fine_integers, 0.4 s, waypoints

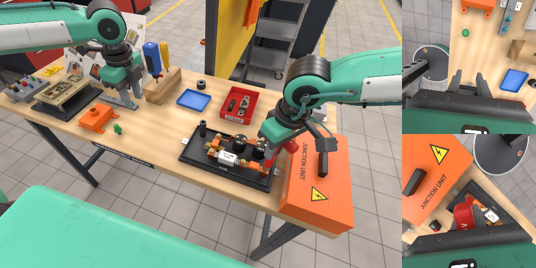R 454 -58 132, 0 -1 -100, -75 66 0, 21. L 482 355 170, -1 0 -100, 100 -7 0, 34. Base. Camera 128 26 543, 60 21 -77, 32 -95 0
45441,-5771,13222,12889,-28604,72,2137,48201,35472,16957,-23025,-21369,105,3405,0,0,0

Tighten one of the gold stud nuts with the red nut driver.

45134,-5673,13272,24804,-19206,25,0,48167,35517,16970,-23026,-21374,107,3405,1,8,-1
